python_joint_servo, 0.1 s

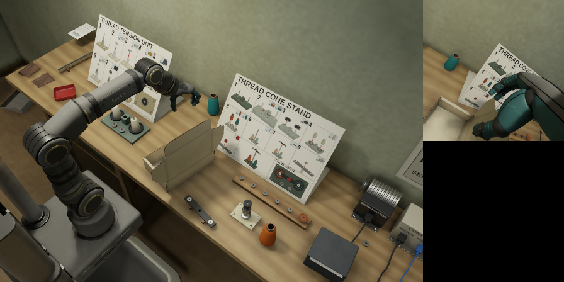R joints -2 -11 -9 99 -10 57 18, 451 -66 285, -2 4 -100, 93 -37 -3, 52, tips 12 7 105, 20 71 106, 6 71 105. Torso joints 470. Base. Camera -126 -649 1108, 49 40 -78, 63 -77 0
arm.servo_j([-0.035, -0.188, -0.163, 1.733, -0.180, 0.995, 0.309])
arm.gripper.move(0.052)
arm.move_thumb(0.012, 0.007, 0.105)
arm.move_index(0.020, 0.071, 0.106)
arm.move_middle(0.006, 0.071, 0.105)
torso.move(0.470)
base.move(0.000, 0.000, 0.000)

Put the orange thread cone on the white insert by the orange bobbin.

arm.servo_j([0.029, -0.129, -0.239, 1.633, -0.181, 1.006, 0.278])
arm.gripper.move(0.053)
arm.move_thumb(0.012, 0.006, 0.105)
arm.move_index(0.020, 0.072, 0.106)
arm.move_middle(0.005, 0.071, 0.105)
